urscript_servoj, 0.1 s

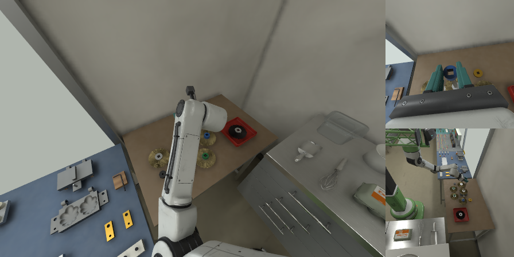R joints -59 41 74 121 -12 -80 142, 890 -9 257, 82 7 -57, 8 -100 0, 33. Torso joints 582. Base. Head -31 50. Camera 508 155 649, 55 -33 -77, -52 -86 0
servoj([-1.0371, 0.7238, 1.2928, 2.1056, -0.2114, -1.3986, 2.4736])
rq_move(167)
set_torso([0.582])
set_base([0.000, 0.000, 0.0000])
set_head([-0.5411, 0.8719])

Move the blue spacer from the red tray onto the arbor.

servoj([-1.0670, 0.6973, 1.3361, 2.0902, -0.1832, -1.3571, 2.4741])
rq_move(255)
set_base([0.000, 0.000, 0.0001])
